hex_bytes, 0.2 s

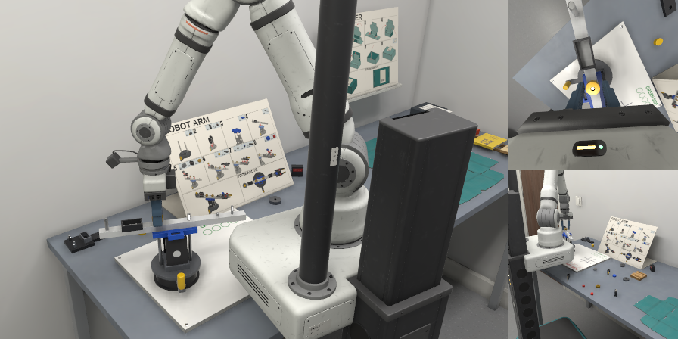R -208 636 1003, 0 100 0, -16 0 99, 34. Base. Camera 827, 1 45 89, 100 -2 0

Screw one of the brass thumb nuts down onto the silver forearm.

7FD8017F48067FF2ACB05800800800
